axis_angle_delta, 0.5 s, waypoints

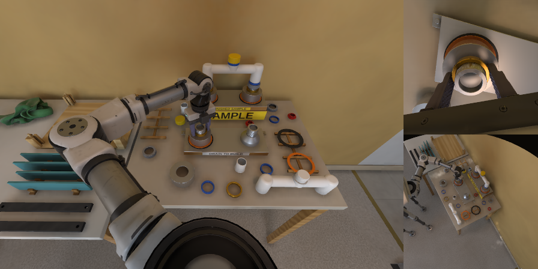R 739 71 885, 0 0 -100, 56 -83 0, 57. Base. Camera 248 9 1418, 66 8 -75, 11 -99 0

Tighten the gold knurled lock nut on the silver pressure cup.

position: 0.0 0.1 0.0; rotation: 0.01 0.00 -1.00 58.1; gripper: 7.2
base: 0.0 0.0 0.0
